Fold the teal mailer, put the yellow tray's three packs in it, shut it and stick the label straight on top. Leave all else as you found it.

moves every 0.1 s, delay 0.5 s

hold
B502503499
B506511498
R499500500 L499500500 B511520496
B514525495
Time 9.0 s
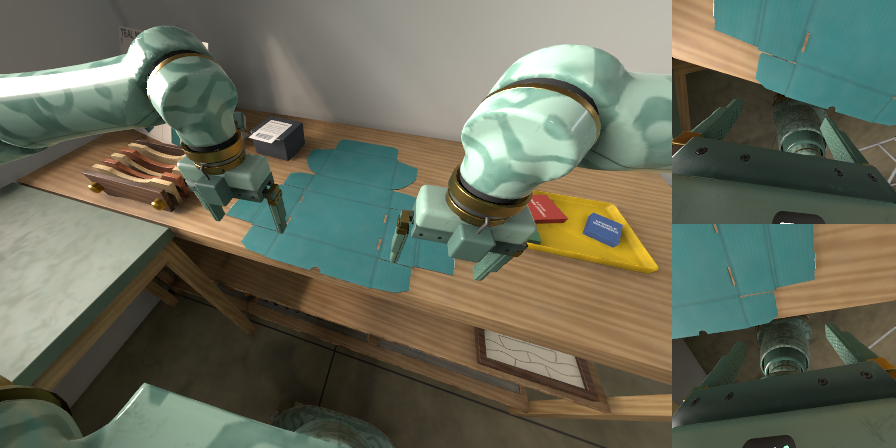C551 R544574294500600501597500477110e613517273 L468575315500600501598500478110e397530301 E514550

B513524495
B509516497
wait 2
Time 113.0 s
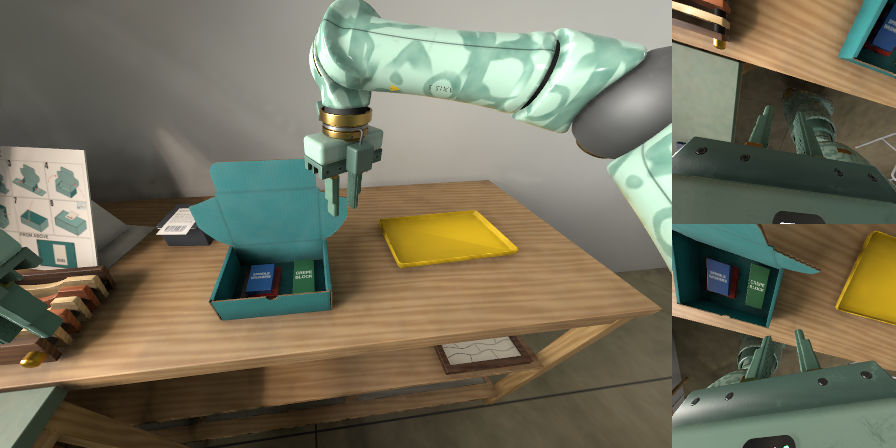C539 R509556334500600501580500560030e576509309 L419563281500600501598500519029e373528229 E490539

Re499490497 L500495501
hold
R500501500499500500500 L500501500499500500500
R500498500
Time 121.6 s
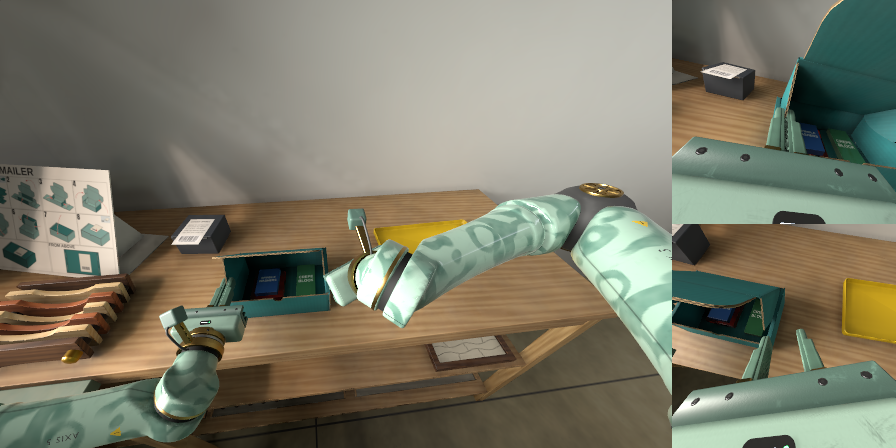C539 R511586328476576561579479557036e594541313 L446602328490508599599502510002e387578248 E490539

R468483505489476486500
R456491502491481488500
R449497499494485490500
R448501498496488492500
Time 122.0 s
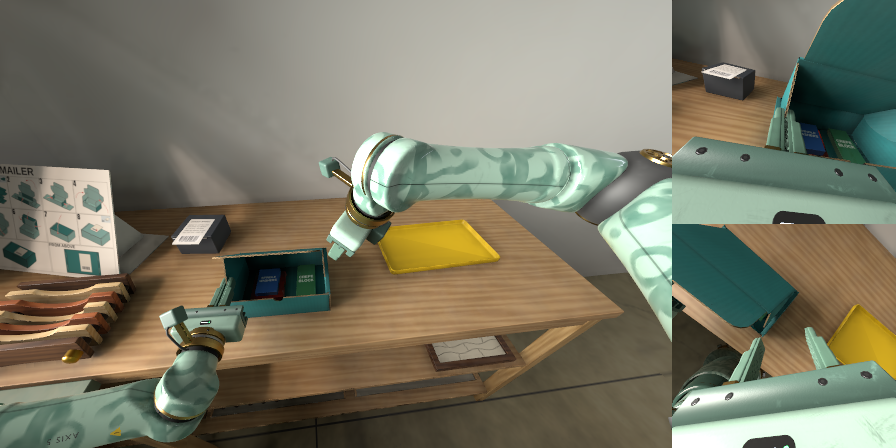C539 R508573334478592533542478588058e590530313 L446602328489508599599502510002e387578248 E490539

R448502498496489493500
R456509498496491495500
R471524497498494497500
R487538498500497499500
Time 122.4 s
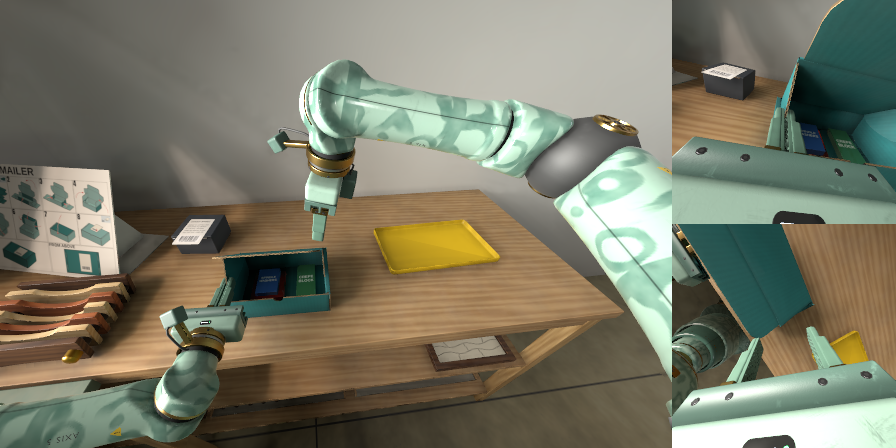C539 R494567336490599513507488599062e565524316 L446602328489508599599502510002e387578248 E490539

R497544498
R500542497
R501538495
R501529496e504521502
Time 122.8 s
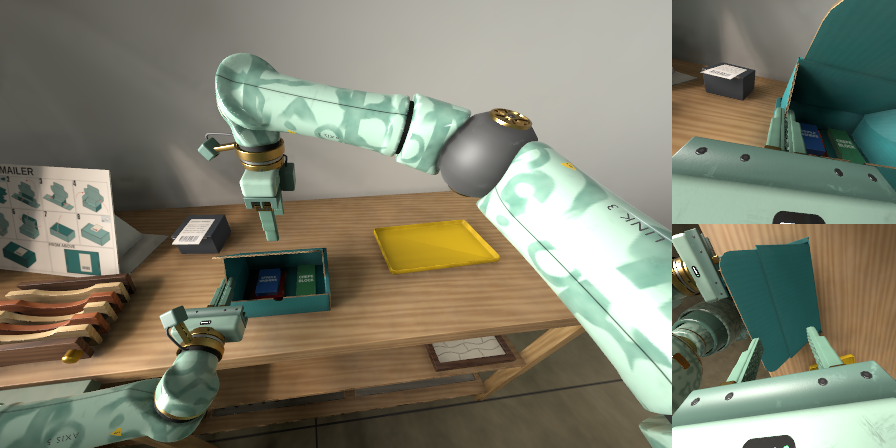C539 R474570335498600505491495599062e542526312 L446602328489508599599502510002e387578248 E490539

R501516497
hold
hold
L500498500500500500500
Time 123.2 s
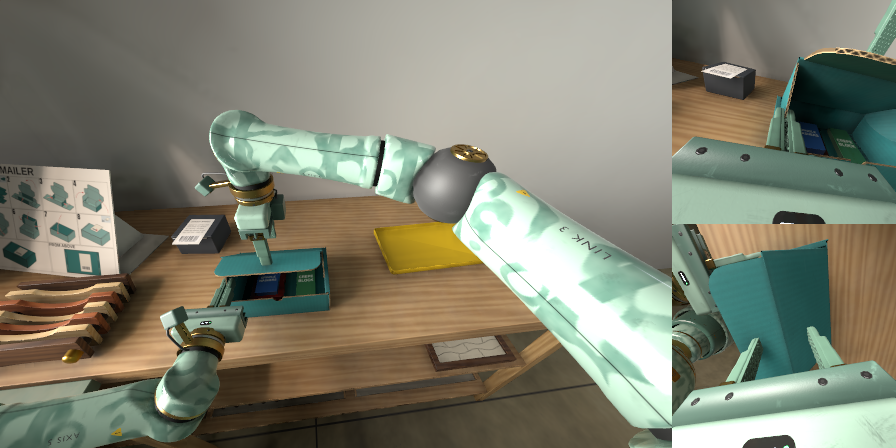C539 R472586333499600504489496599062e542536313 L445603328489508599599502511002e387578248 E490539

hold
hold
hold
hold
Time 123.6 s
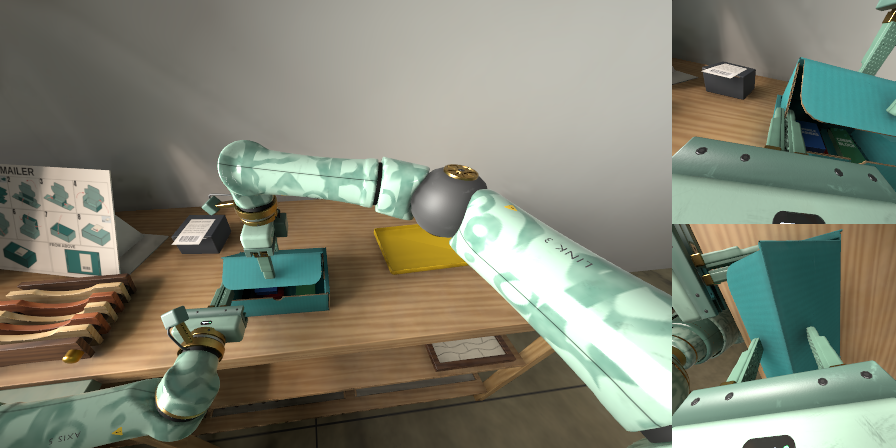C539 R472592332499600504489495599062e542540313 L445603328489508599599502511002e387578248 E490539

L500498500
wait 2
L500498500500499500511
hold
L501500499
hold
R501496499498501499500 L501500489
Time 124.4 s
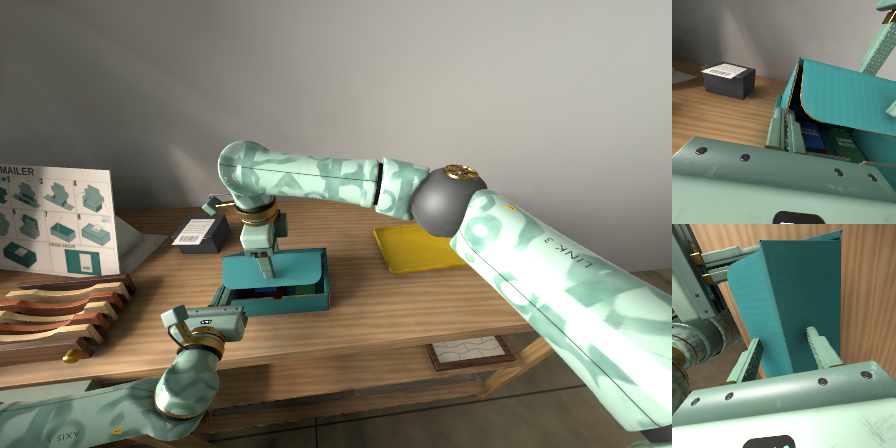C539 R472592332499600505489495599062e542540313 L445603328489509599599503510002e387578248 E490539

R501486497492501499500 L503498469
R501482496490500499500 L494496463500501500500
R501488497494500500500 L474495480499503501500e475474475
L463495506495509505495
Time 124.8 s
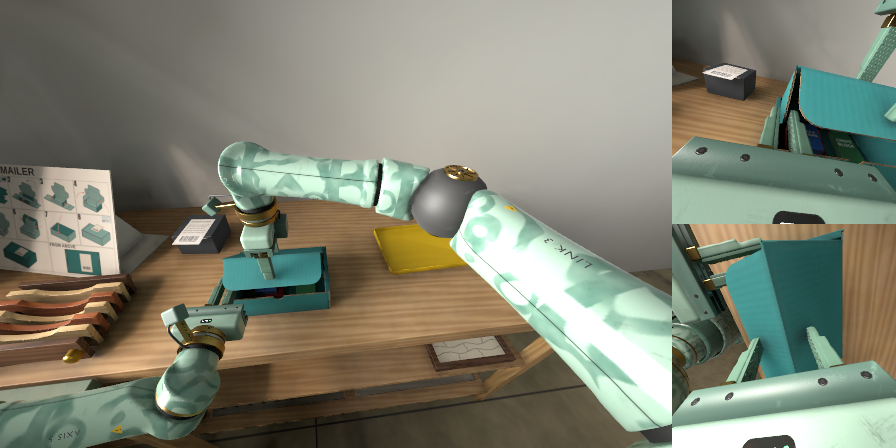C539 R472592332499600505489495599062e542540313 L445602328489509599599503511013e387578248 E490539

L467492527489516510500
L476490537484522512493
L482489539482525513500
L488488531485522511500
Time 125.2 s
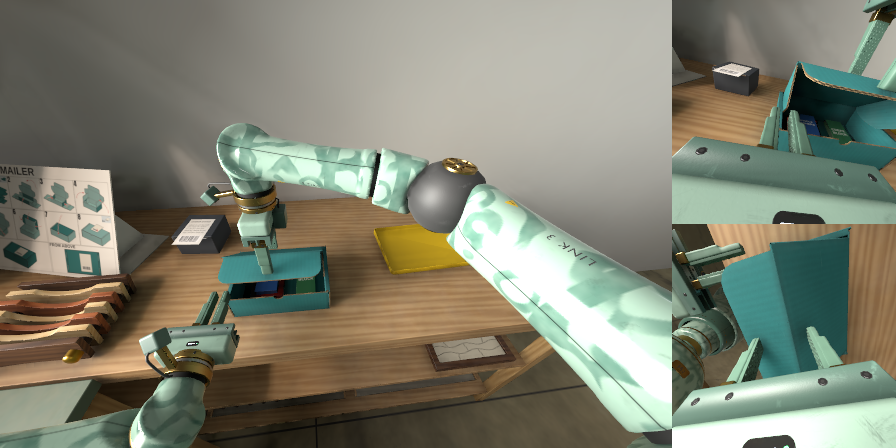C539 R472587331500600494489506599062e540537313 L442601317491510599600503509013e381575239 E490539

L495490516492512506500e498489499
L500496504e499508494
L501500499500501500500e500516492
Le501516492
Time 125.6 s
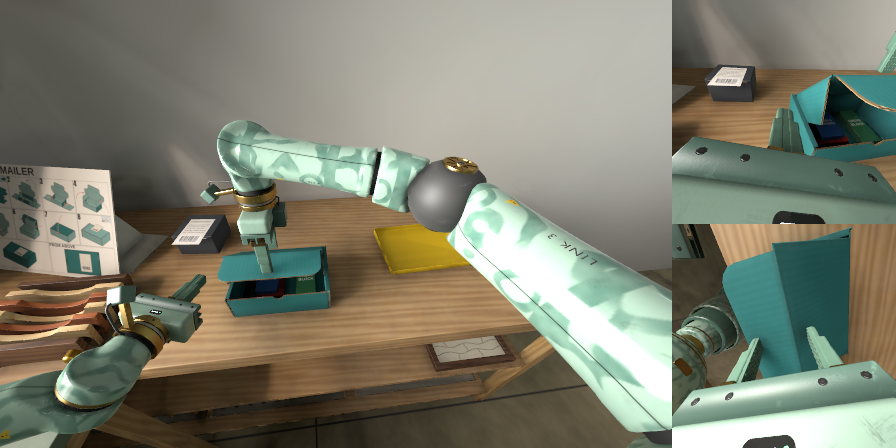C539 R472586331500600494490506599062e541537313 L430598331515531594596518478000e373553233 E490539

Le502516493
Le502517493
Le503518493
Le503518493
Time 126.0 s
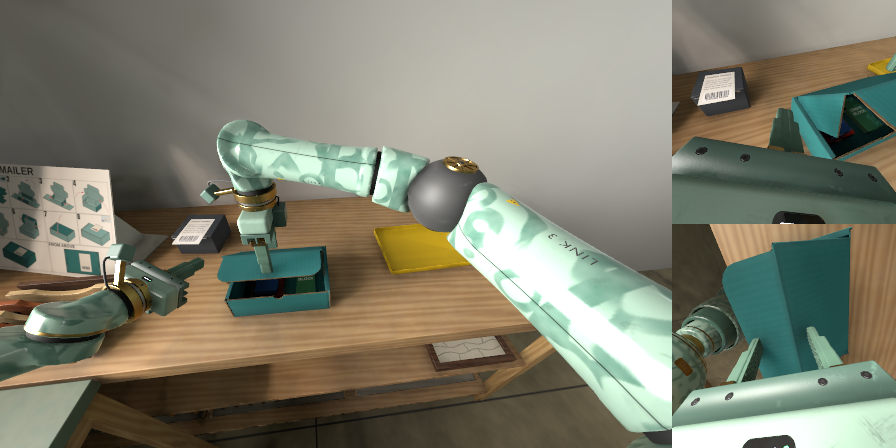C539 R472586331500600494490506599062e541537313 L429595335524538589592521467000e372552231 E490539

Le504518493
Le505520493
L501499500e506520493
L501499500e508522493
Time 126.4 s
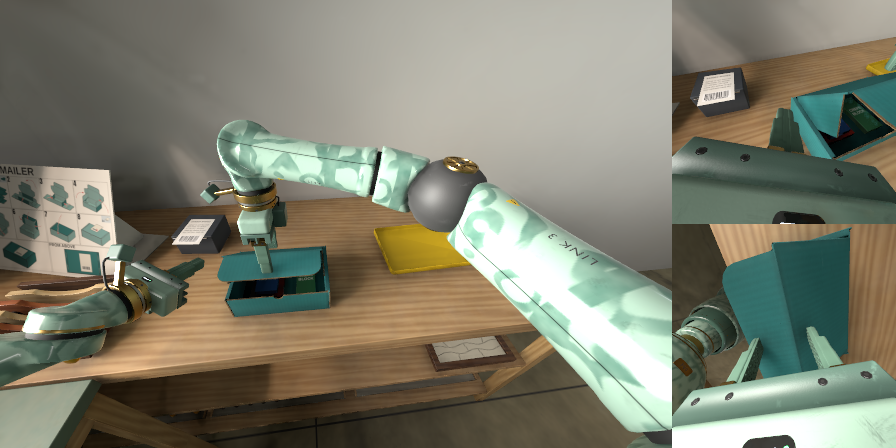C539 R472586331500600494490506599062e541537313 L429596334524538589592521467000e373560228 E490539

Le509524493
Le511526493
Le513528493
Le517531493
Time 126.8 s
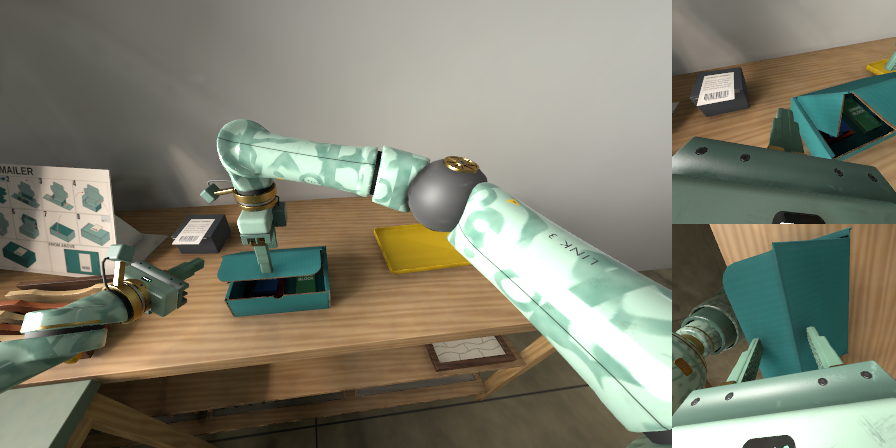C539 R472586331500600494490506599062e541537313 L428596334524538589592521467000e375567225 E490539

L501499500e520533493
L501497507496506503500e511516508
L501495520490515509500e495484534
L502493530485523513500e490466554
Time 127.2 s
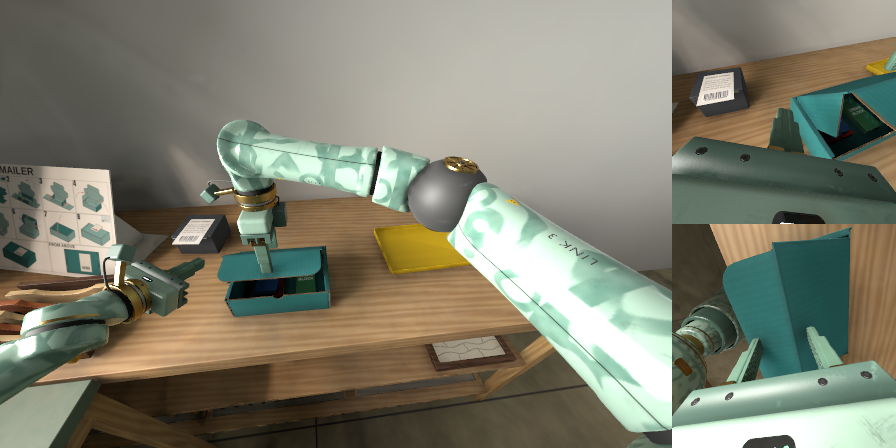C539 R472586331500600494490506599062e541537313 L428596334524538589592521467000e380578222 E490539

L503491531482525515500e500467562
R500500500 L507490529481526515500
L510490528481528515500
L514494528482528514500
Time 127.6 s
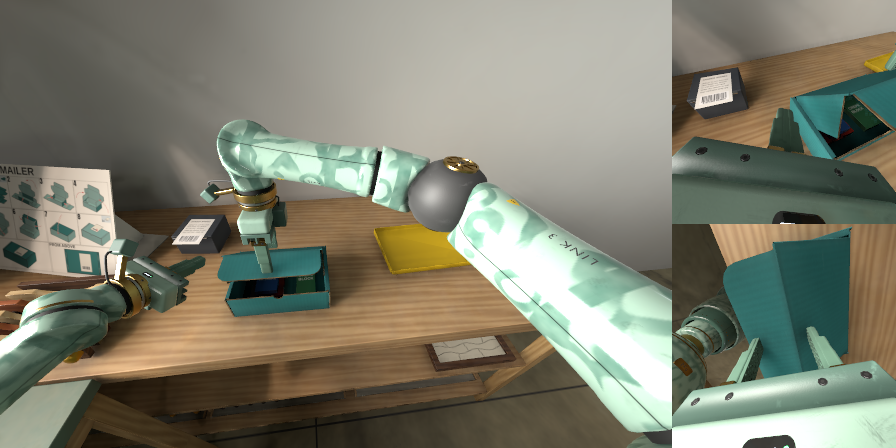C539 R472586331500600494490506599062e541537313 L429595339530546584587523456000e383583228 E490539

L521498527482526514500
L529505523484523514500
R500499500500500500500 L538512518488518511500
L542519513491512508500
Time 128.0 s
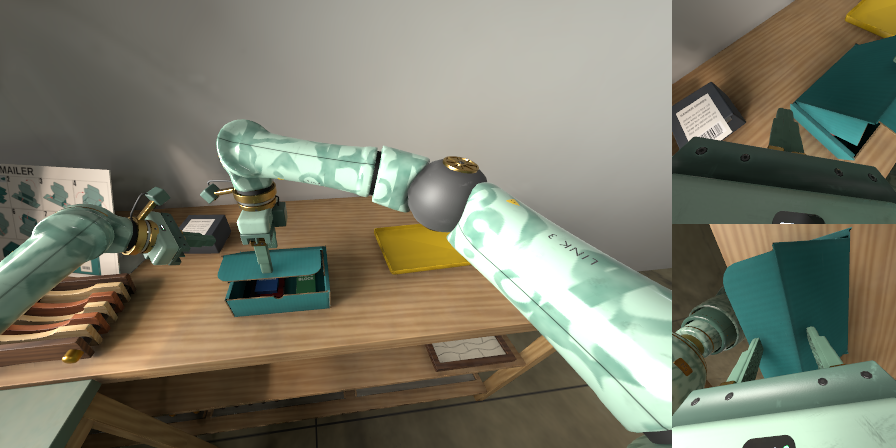C539 R472586331500600494490506599062e541537313 L431592352544573553558522421000e387570255 E490539

R500500499 L541523510493509507500
L537526507495507506500
L529530503497504504500
L522534499
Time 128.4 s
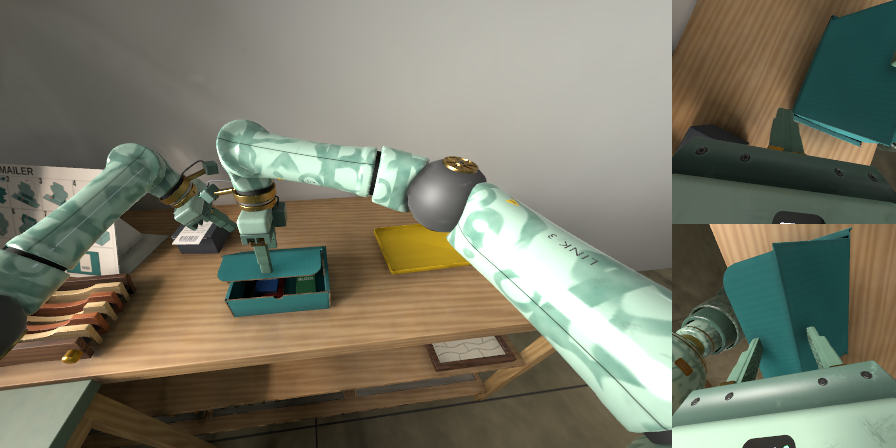C539 R472586331500600493490507599062e540537312 L443593362543589518524508403000e409558281 E490539

L517535498500500500500
L512528498500500500500
L505514499
hold
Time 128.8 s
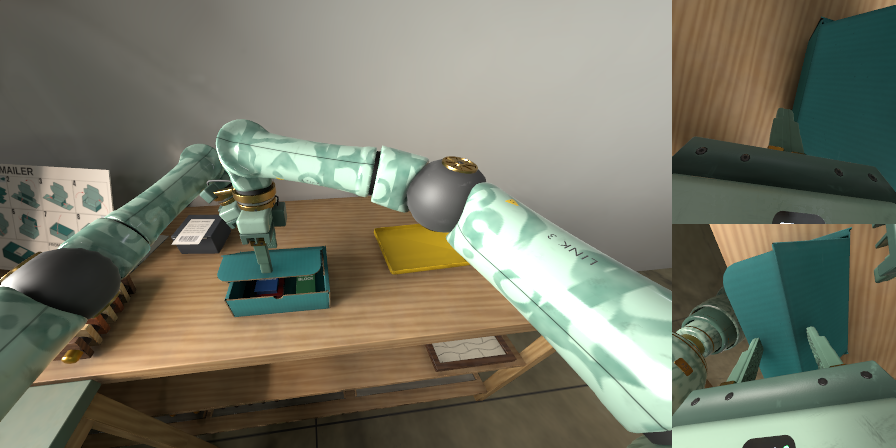C539 R472586331500600493490507599062e540537312 L458604365537593505512501401000e428556290 E490539

hold
hold
hold
L500500499
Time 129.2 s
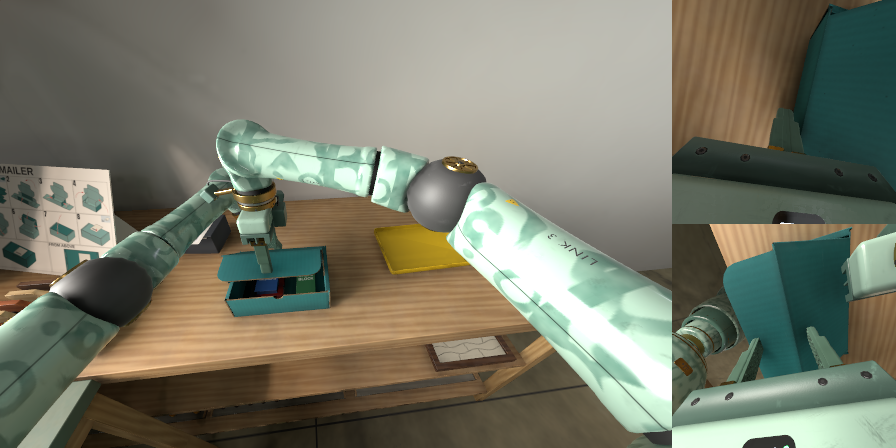C539 R472586331500600493490507599062e540537312 L464616365537593504511500401000e433561290 E490539

hold
L500500499
hold
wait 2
R504506502506499501503 L501499495
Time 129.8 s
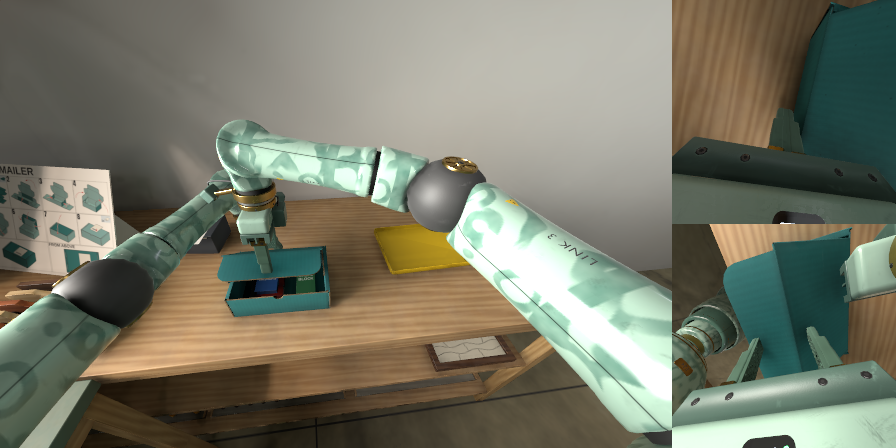C539 R472586331500600493490507599062e540537312 L464616365537593505512500401000e433561290 E490539

R506512505512499501500 L501498490
R506514506512499501500 L501499492
R502513505510500501495
R501512505511500501500
R500511505513500501494 L500500499
R500511507513500501500
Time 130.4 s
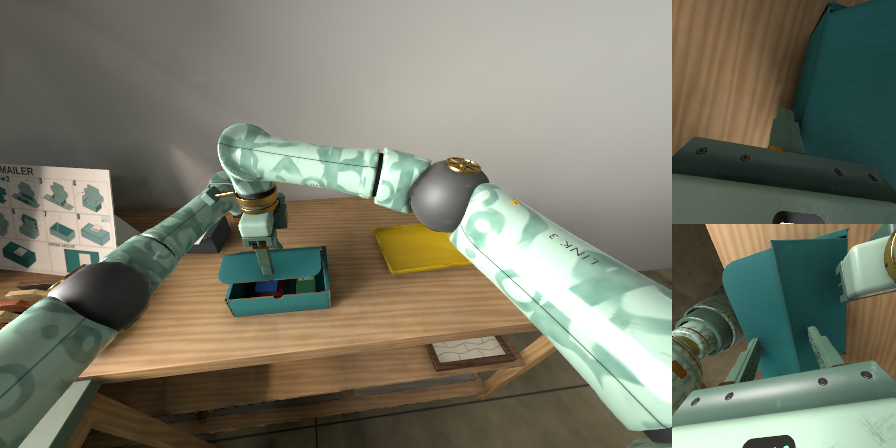C539 R473589332499600502489498599065e543538314 L464616363536593505512501401000e430563289 E490539

R500511508510501501500
R500507506506500500500
hold
hold
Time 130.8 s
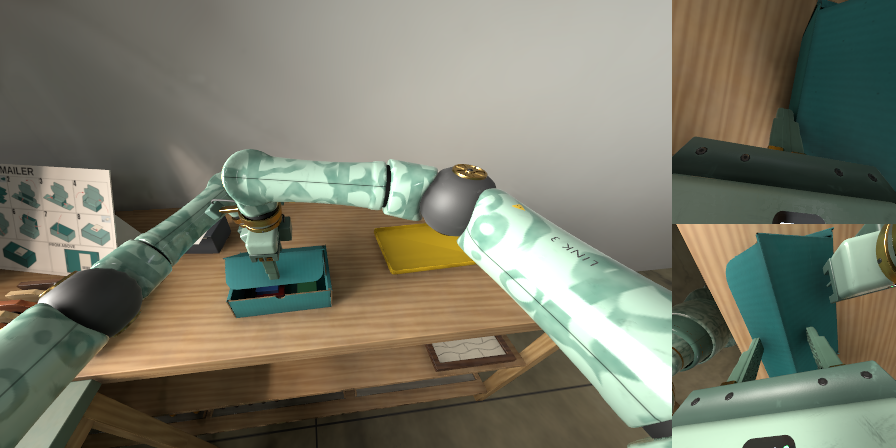C539 R474593333497598518488482598059e546540315 L464616362537593505512501401000e429564289 E490539

R503501504501499500500
R504503505502498500492
R505509501510498501500
R504515494517499501495
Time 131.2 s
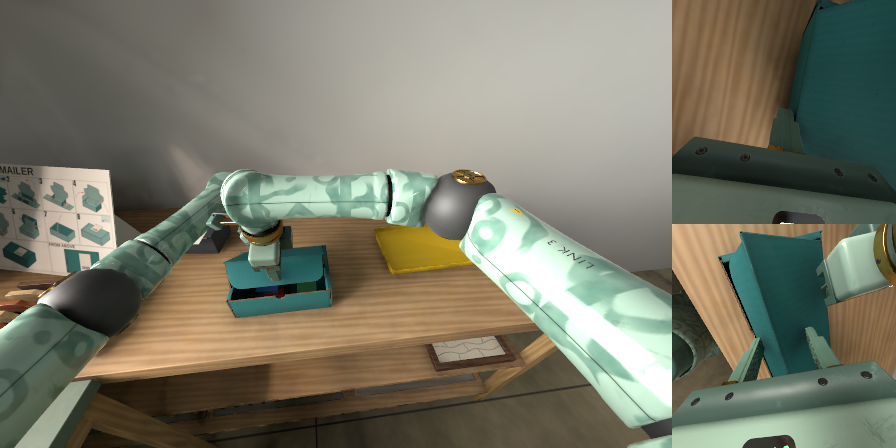C539 R473596335496596527489473596059e547542315 L464616362537593505512501401000e429564289 E490539

R502519492518500502500
R501519494511501501505
R501512494488500498500
R501504493466500495503
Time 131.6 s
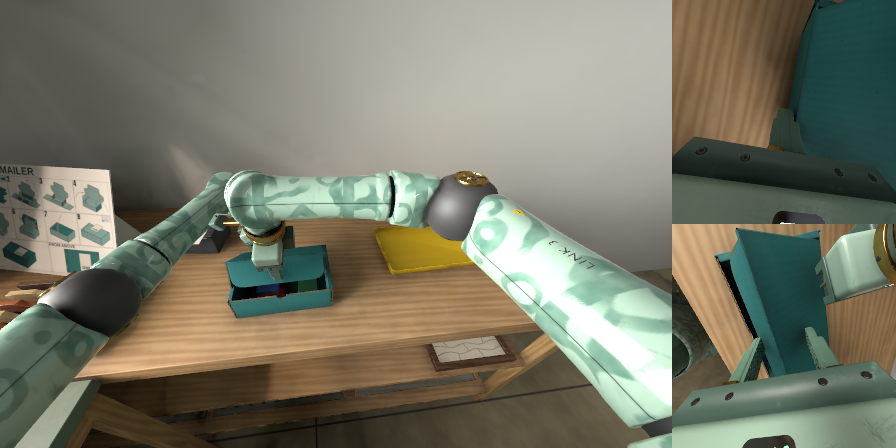C539 R474598336495595532487468594052e549543315 L464616362537593505512501401000e429564288 E490539

R500502493463500496500
R500505492471500498500
R500509493484500499500
R500512495
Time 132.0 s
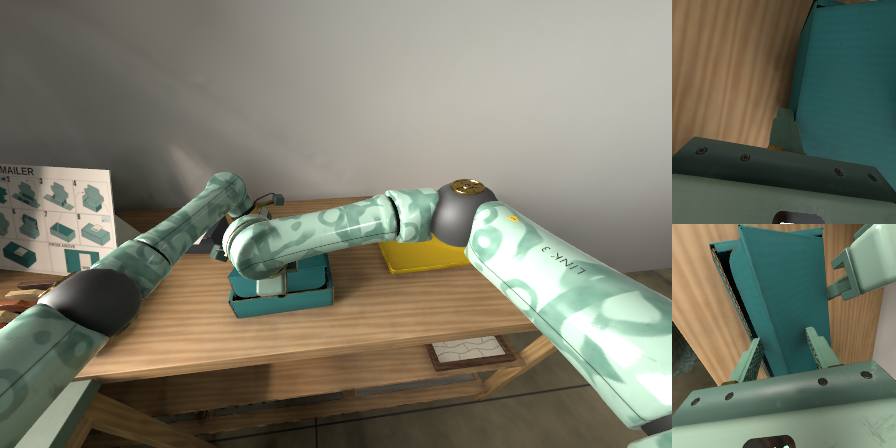C539 R475604333494591541487459590060e549546315 L464616362537593505512501401000e429564289 E490539

R500513496498500500500
R499511497
R499507498
R500501498499500500496 L499496500
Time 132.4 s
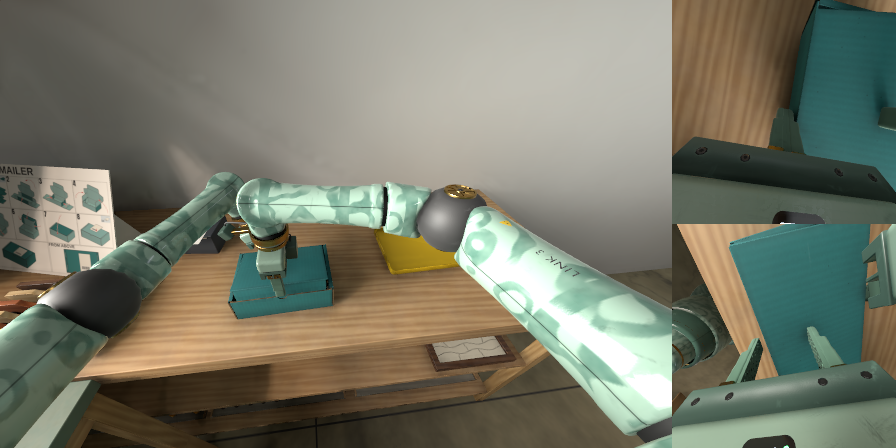C539 R476606331499600502486498599063e546548314 L464616362537593505512500401000e429564288 E490539

R505484501 L492478501
R512468506500500500480 L483460501501502501510
R525469514 L479455500506509508507
R536479520500500500481 L479461498512517515500
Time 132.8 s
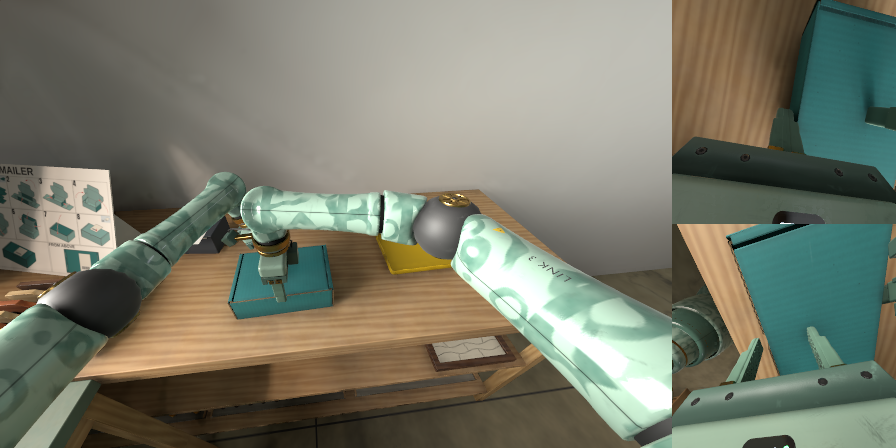C539 R475610330499600501486499599063e545551314 L464616362537593505512500401000e429564288 E490539

R542486524 L483471498515522519506
R542487524499500500480 L486480498516524521510
R541487524 L487486498517525521500
R539488523 L489488498517526521505
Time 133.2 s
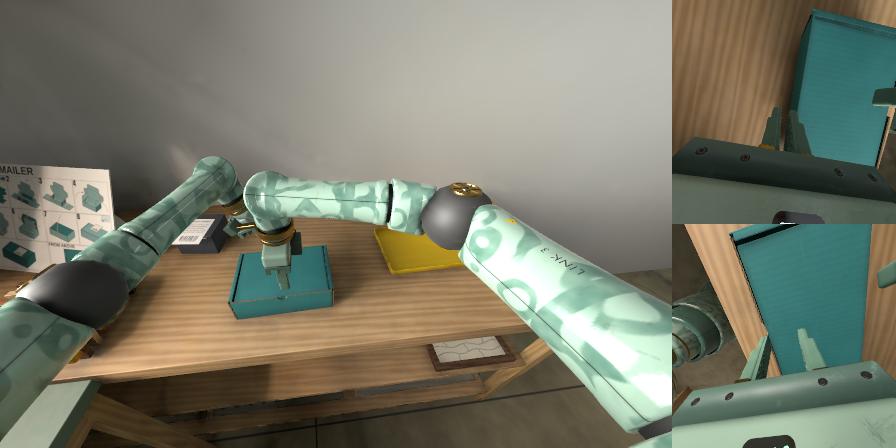C539 R481601333499600501486499599039e551545316 L458602363533594506506505400004e424558289 E490539

R525492514 L490490498517526522500
R509497505 L490490499517525522504
L489490499516524522500
L488491498515525523504
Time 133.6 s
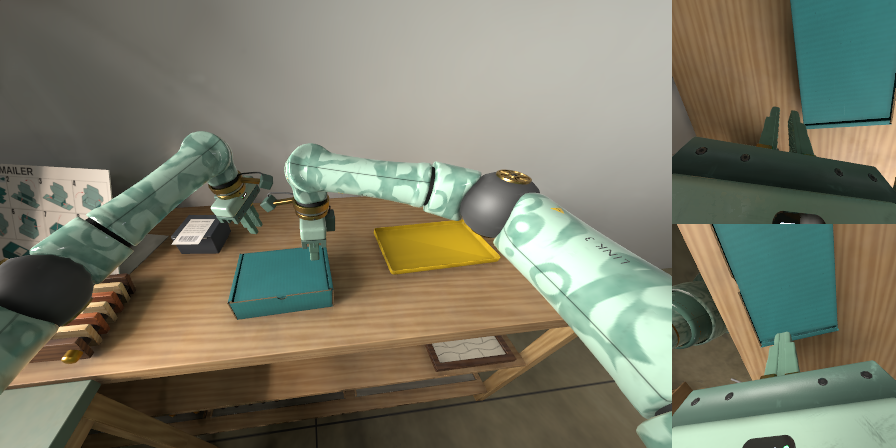C539 R498595344499600500486500599000e565542317 L451592362508597522468524408014e416556286 E490539

L487492498514525524500
L485492498513524524500
R500499499 L482494497512523526500
L479495497511523527503
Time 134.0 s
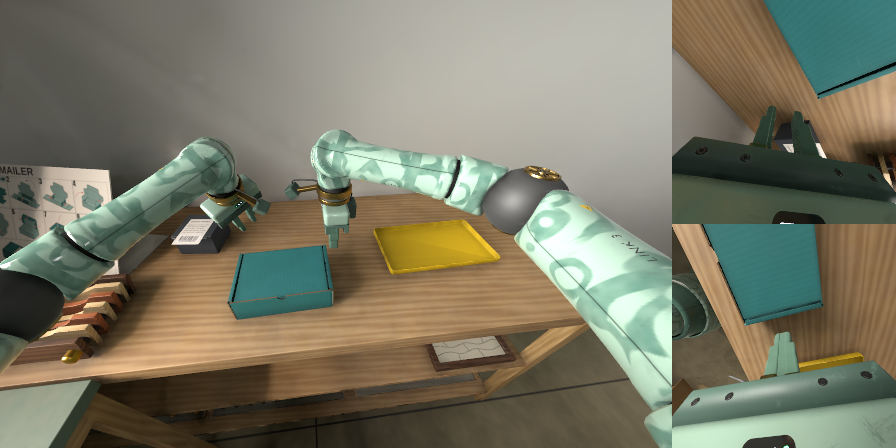C539 R505593348499600500486500599000e570542317 L447588361490588546429526434023e409559282 E490539

L476497497510522528500
L474498496509521529500
L471500496507519531500
L468501496507518532500
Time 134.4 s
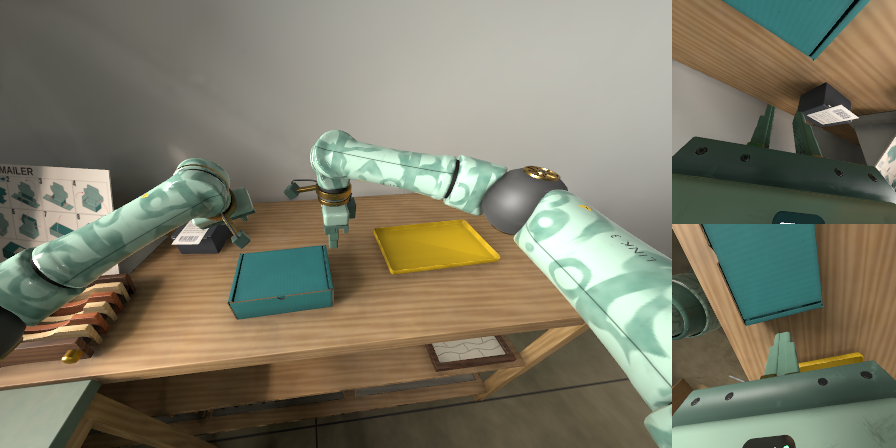C539 R505593347499600500486500599000e570542317 L440585361480572566406504467027e400561275 E490539

L468502496507518532500
L469502495506518532500
L469501495506518532500
L470501495507517532500
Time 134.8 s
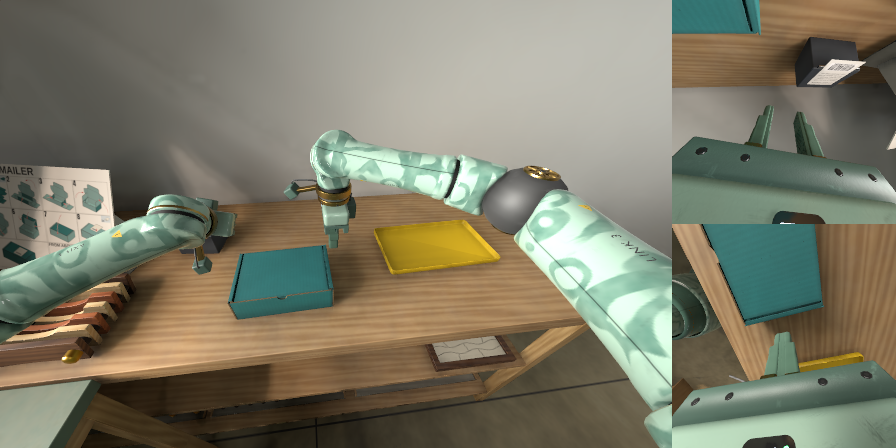C539 R505593347499600500486500599000e570542317 L429584359475553581407463496030e390561265 E490539

L470501495507517532500
L470501495507518532500
L471501495507518531500
L474502495506517529500
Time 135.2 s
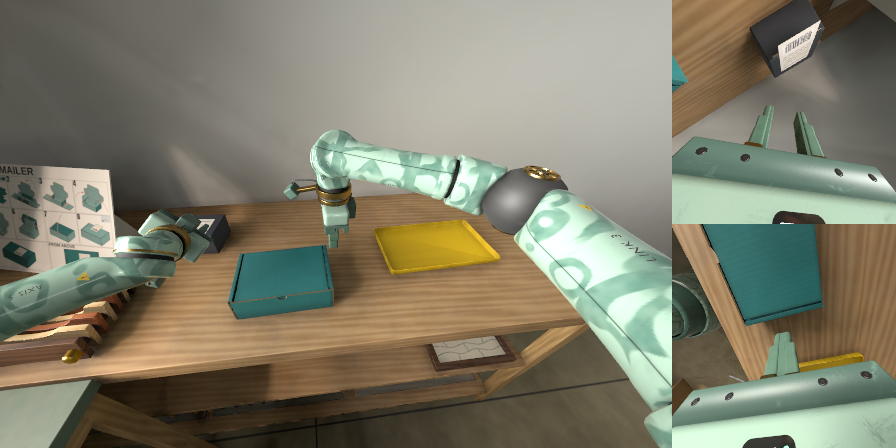C539 R505593347499600500486500599000e570542317 L416585357477534591436424512030e381558252 E490539

L484502496503511519500
L495500498501504507500
hold
hold
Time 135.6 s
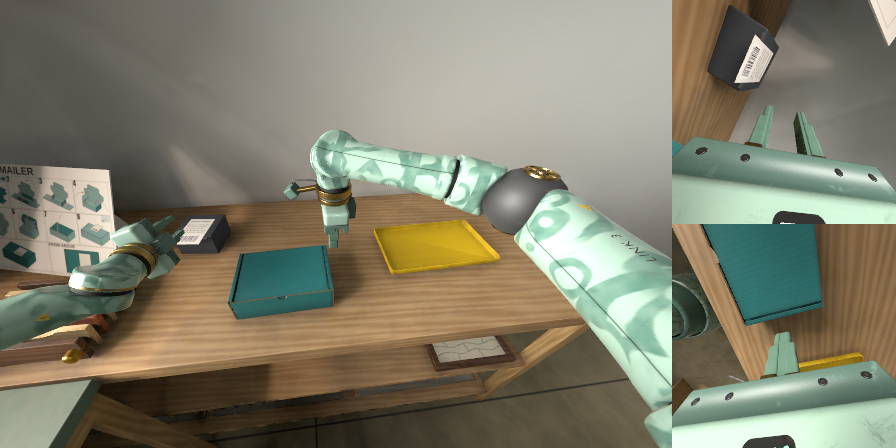C539 R505593347499600500486500599000e570542317 L403586355490517598482403515030e375555240 E490539

hold
hold
L500519502502500500500
L499538504503500500503
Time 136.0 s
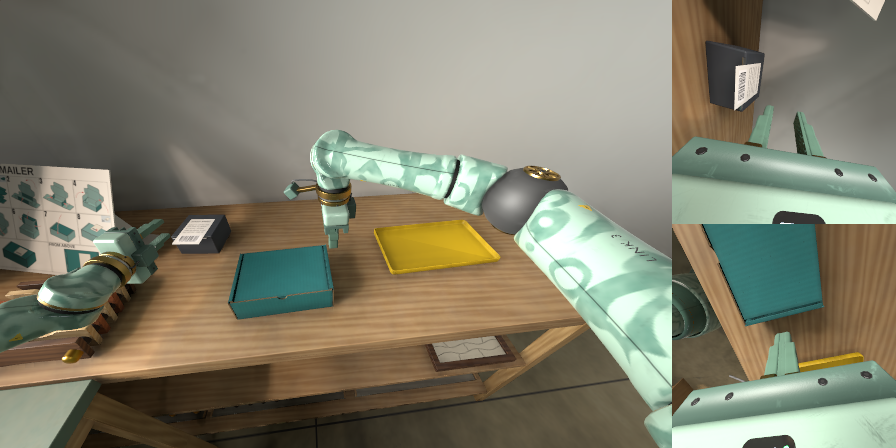C539 R505593347499600500486500599000e570542317 L399587354497514599500401514030e374554236 E490539

L499546505503500499500e511526513
L499542507503500499500
L500529514
L500515521501499500484
L500506523
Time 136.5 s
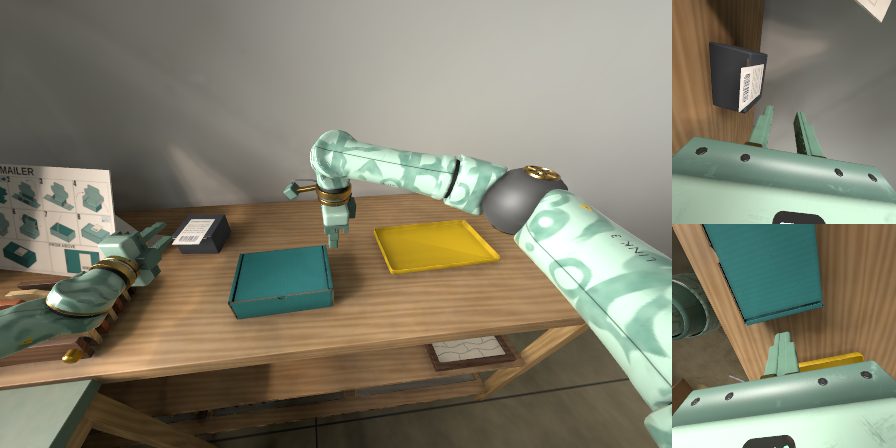C539 R505593347499600500486500599000e570542317 L399595355497512599500401512033e375559238 E490539

L500502519
L499499511
hold
hold
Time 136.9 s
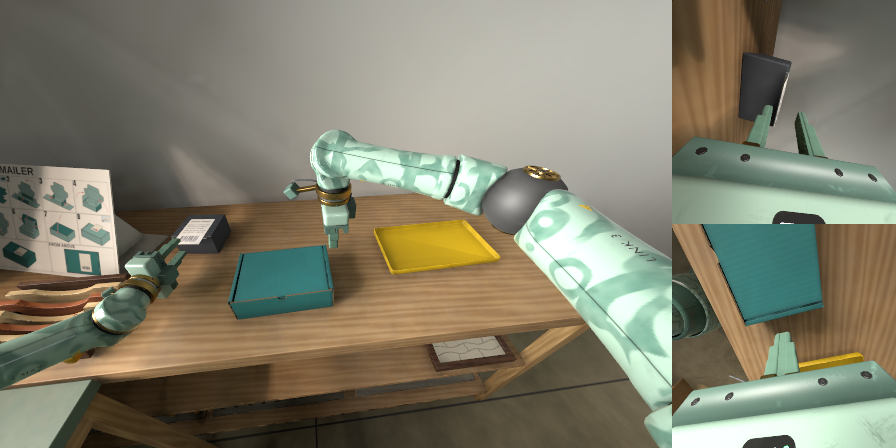C539 R505593347499600500486500599000e570541317 L398608361497508600499400508032e381568245 E490539

L500499499500500500483
hold
hold
hold
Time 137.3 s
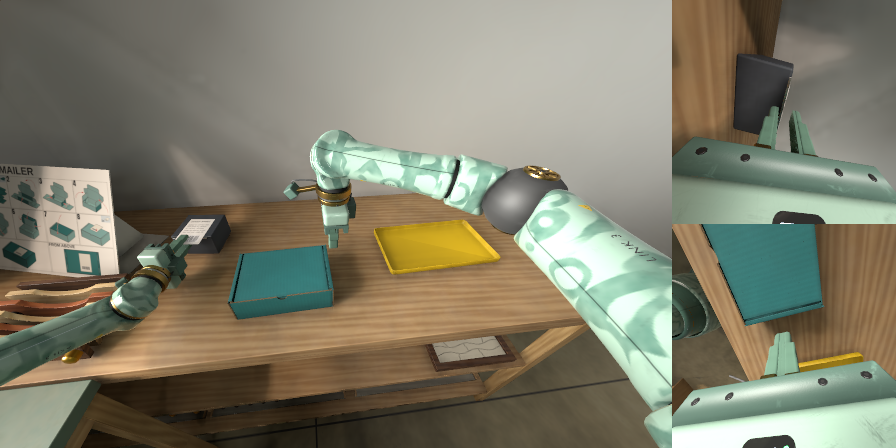C539 R505593347499600500486500599000e570541317 L398608366496508600499400508017e383569250 E490539

hold
hold
L501498497
L501494494
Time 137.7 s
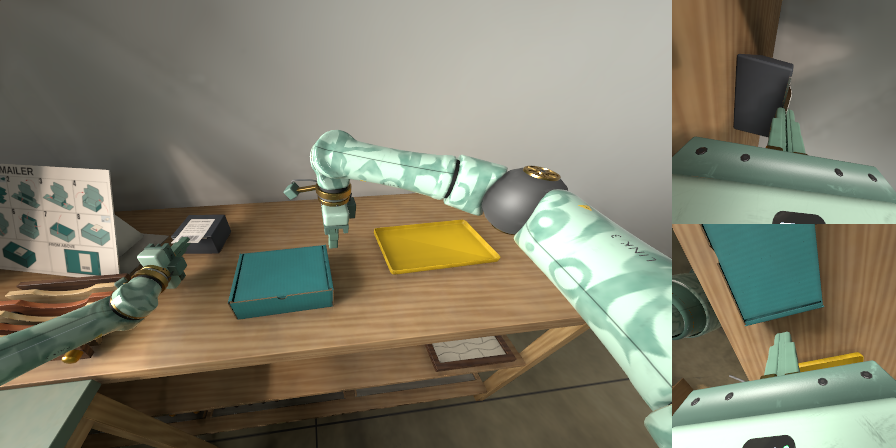C539 R505593347499600500486500599000e570542317 L398608366496508600500400508000e383569250 E490539

L501487486499500500500
L500478482
L501468482497500500500
L505462483495500500500
L519467480495500500500
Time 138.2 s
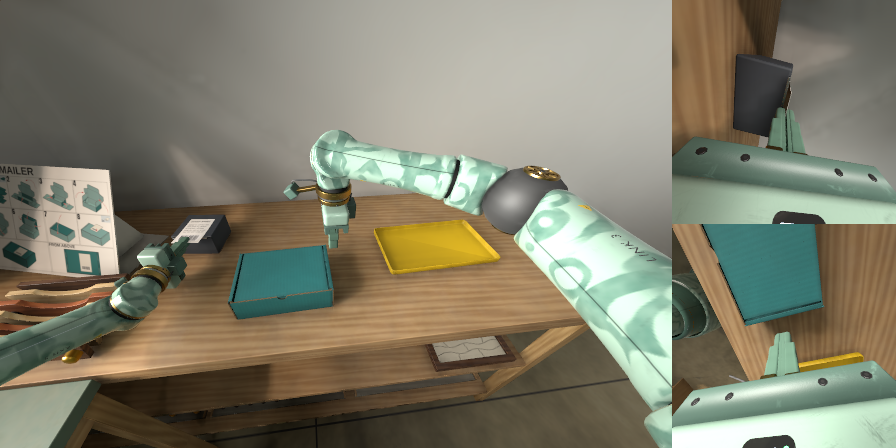C539 R505593347499600500486500599000e570542317 L398608366496508600500400508000e383568248 E490539

L533478476497499500500
L543489474498497500500
L547498475500497500500
L550502475501497500500e508512514
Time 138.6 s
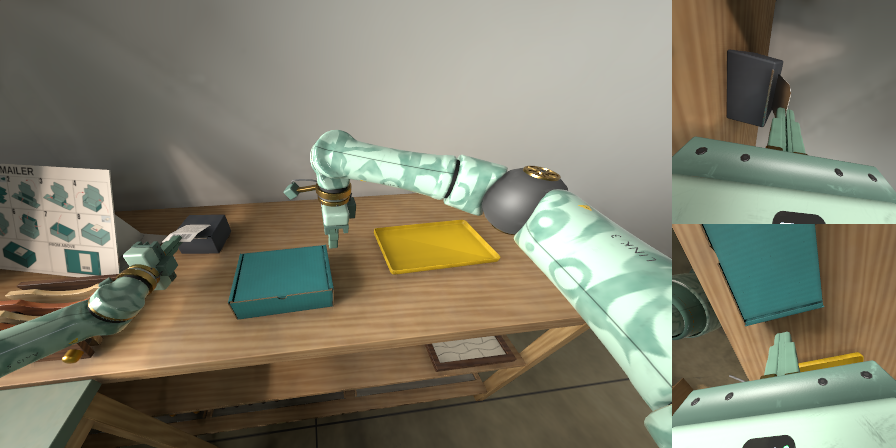C539 R505593347499600500486500599000e570542317 L398597359496512599500401512000e376559241 E490539

L550502475501497500500
L550501476501497500500
L549502476501497500500
L550503477501497500500
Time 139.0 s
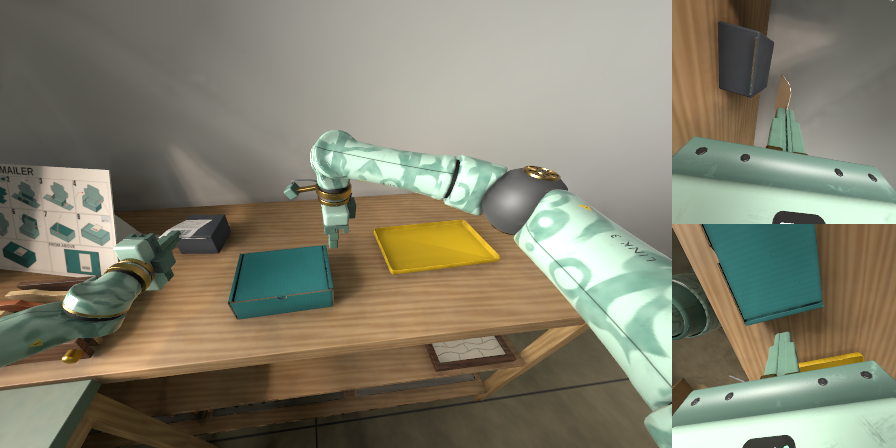C539 R505593347499600500486500599000e570542317 L413589349493516598499401516000e376558240 E490539

L548503481501497500500
L549504484
L548504488501498500500
L547505493
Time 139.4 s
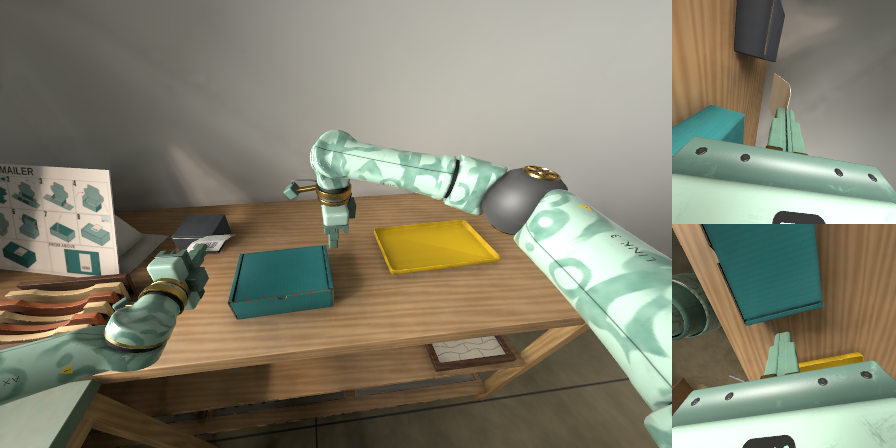C539 R505593347499600500486500599000e570542317 L434591339489515598498401515000e382566249 E490539

L547506496
L546507498
L542507499
L526504499
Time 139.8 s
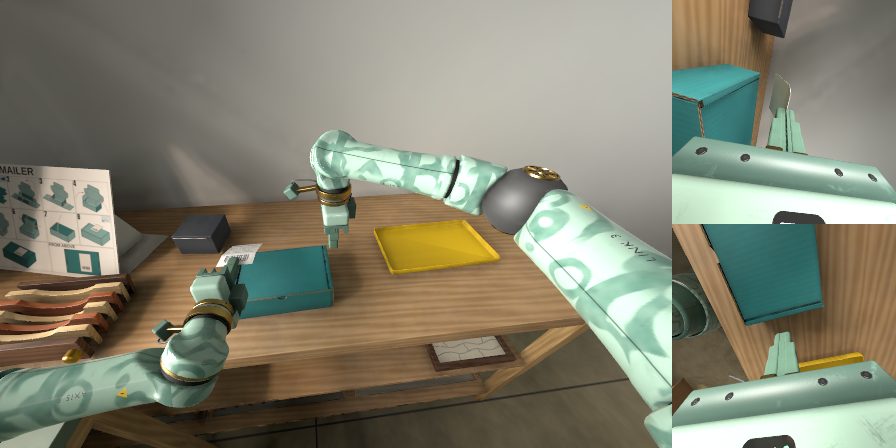C539 R505593347499600500486500599000e570542317 L455592332485514598498401514000e396581258 E490539

L510501499
hold
hold
R482504506500499500500 L497508503
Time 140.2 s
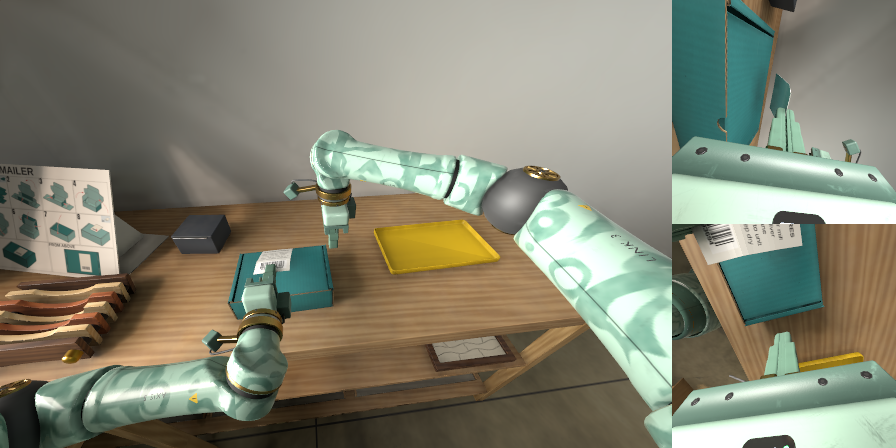C539 R505593347499600500486500599000e570542317 L474595331484514598497401514000e414592265 E490539

R464507513 L495516506
R453509515501499499500 L494518504
R454510514 L497516500
R457516508501499500500 L500514496e499500499
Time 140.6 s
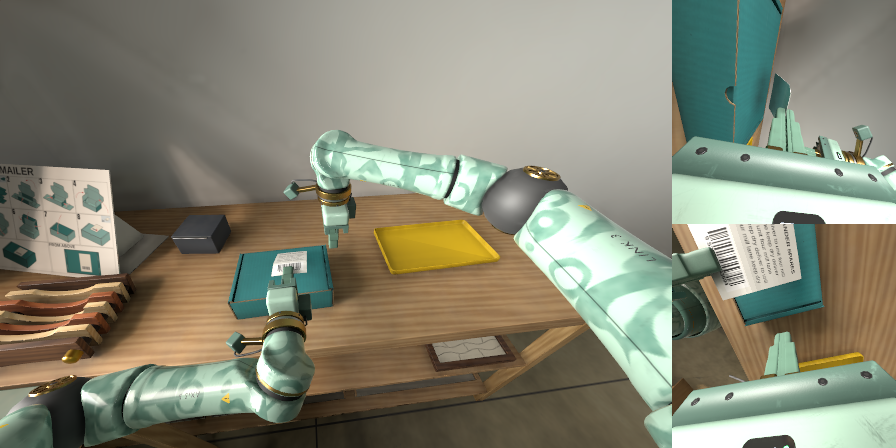C539 R505593347499600500486500599000e570542317 L479596331484514598497401514000e416593265 E490539

R462521503 L501511496
R475521500 L500507498
R490518500
R499517501 L501500499
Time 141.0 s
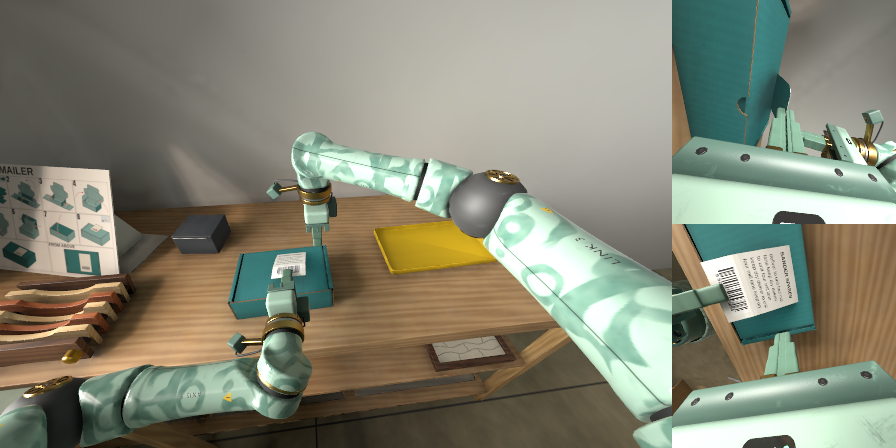C539 R490597352500600500485501599000e549544315 L478602332484514598497401514000e415593264 E490539

R501515500
R500509500
L500499499500500501500
hold
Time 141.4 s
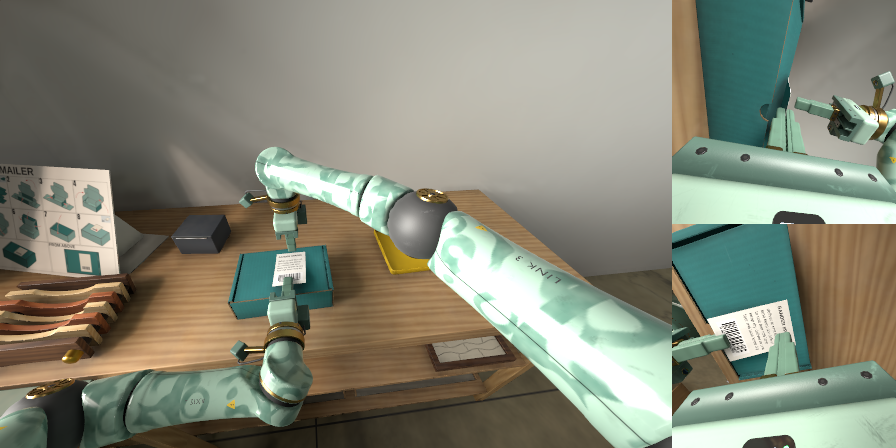C539 R477605354501600500484501599000e534548309 L478606331484514598497401513000e415593264 E490539

hold
R500502500
R500503500
hold
